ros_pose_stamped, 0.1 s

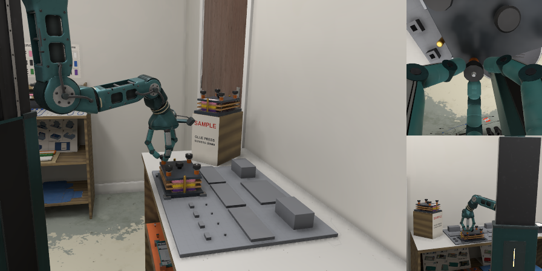R 269 279 100, 0 0 -100, -43 -90 0, 25, tips 0 -21 152, 19 11 152, -17 10 151. Base. Camera 567 -718 425, -16 96 -24, 98 17 3
pose: {position: {x: 0.2688, y: 0.2786, z: 0.0998}, orientation: {x: -0.975, y: 0.222, z: -0.001, w: 0.001}}
gripper: {position: 0.0254}
thumb: {thumb_x: 0.0000, thumb_y: -0.0212, thumb_z: 0.1517}
index: {index_x: 0.0194, index_y: 0.0112, index_z: 0.1520}
middle: {middle_x: -0.0168, middle_y: 0.0097, middle_z: 0.1508}
base: {forward: 0.0000, left: 0.0000, turn_left: 0.000}

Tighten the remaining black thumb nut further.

pose: {position: {x: 0.2683, y: 0.2776, z: 0.0997}, orientation: {x: -0.990, y: 0.141, z: 0.000, w: -0.003}}
gripper: {position: 0.0250}
thumb: {thumb_x: 0.0000, thumb_y: -0.0206, thumb_z: 0.1514}
index: {index_x: 0.0200, index_y: 0.0114, index_z: 0.1522}
middle: {middle_x: -0.0166, middle_y: 0.0090, middle_z: 0.1505}
base: {forward: 0.0001, left: 0.0000, turn_left: 0.000}
